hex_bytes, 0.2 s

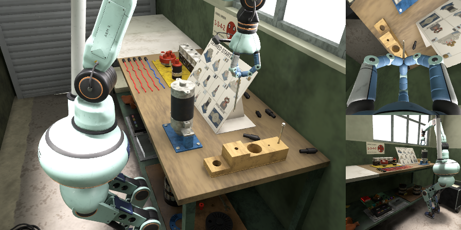R 224 416 872, -1 100 0, 69 0 72, 4, tips 0 -10 133, 10 5 133, -8 5 133. Base. Camera 1509, 0 55 84, 100 0 0

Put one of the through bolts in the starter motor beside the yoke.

9637447278097FA4E0FFF80080E7F47F37FA7F380D7FA7F3800800800
